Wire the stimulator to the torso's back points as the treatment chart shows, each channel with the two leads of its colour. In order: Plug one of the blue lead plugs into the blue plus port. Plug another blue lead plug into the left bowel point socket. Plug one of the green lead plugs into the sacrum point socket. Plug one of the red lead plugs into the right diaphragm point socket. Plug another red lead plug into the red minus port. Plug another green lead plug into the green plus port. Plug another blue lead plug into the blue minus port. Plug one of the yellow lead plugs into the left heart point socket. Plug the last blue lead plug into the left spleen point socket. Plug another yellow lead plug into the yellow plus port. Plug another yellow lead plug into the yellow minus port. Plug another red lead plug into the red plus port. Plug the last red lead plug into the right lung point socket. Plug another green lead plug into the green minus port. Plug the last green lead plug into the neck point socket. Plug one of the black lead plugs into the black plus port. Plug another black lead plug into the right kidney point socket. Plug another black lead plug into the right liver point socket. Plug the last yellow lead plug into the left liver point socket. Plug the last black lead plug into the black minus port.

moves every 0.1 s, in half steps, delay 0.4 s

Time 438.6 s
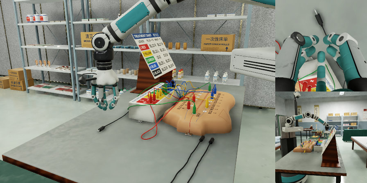C515 R464577458501600500530500595026t500479647i520494647m512517646r488517647l480494646e551466443

hold
hold
Rt500488499
hold
Rt500487499
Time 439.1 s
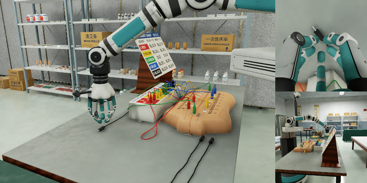C515 R461585455500600500541500591026t500479647i520494647m512517646r488517647l480494646e550472442

Rt500488500
hold
hold
hold
hold
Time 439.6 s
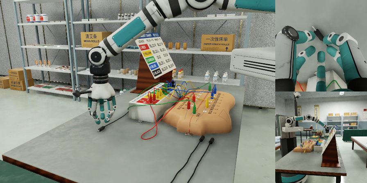C515 R461585455500600500540501591035t500464646i520494647m512517646r488517647l480494646e550472442

hold
R502514501500504500500
R502530504497506500500
R502532504
R502524501
R503516500
R504510498
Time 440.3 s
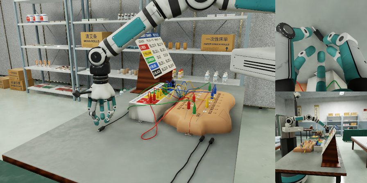C515 R461588456500600499542501591039t500459646i520494647m512517646r488517647l480494646e550475443

hold
Rt500502500
R503498500
Rt500501500
hold
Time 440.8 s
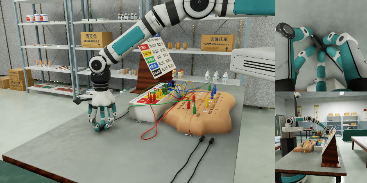C515 R461593456500600498543502590039t500459646i520494647m512517646r488517647l480494646e549479443

hold
hold
hold
Rt500499500m496495500r503495500
Rr504494500
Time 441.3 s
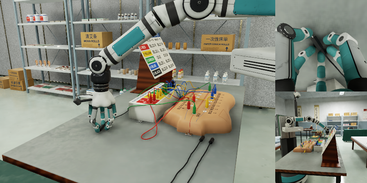C515 R461593456500600498543502590038t500460646i520494647m512517646r488517647l480494646e549479443

hold
hold
hold
hold
hold
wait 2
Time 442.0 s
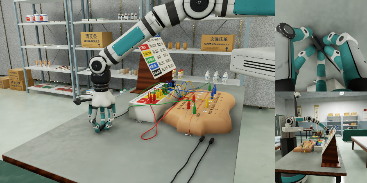C515 R461593456500600498543502590030t500459646i520494647m508512646r492511647l480494646e549479443

R501482498
R501468498
R504474498
hold
hold
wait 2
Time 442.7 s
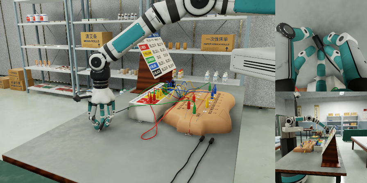C515 R461589456500600498543502590030t500459646i520494647m508512647r492511647l480494646e549475443

hold
hold
Rt500502500i497501500m499498500r501498500l502501500
R501496498t500505500i495502500m497496500r503496500l504501500
R501494498i495502500r503496500l504501500
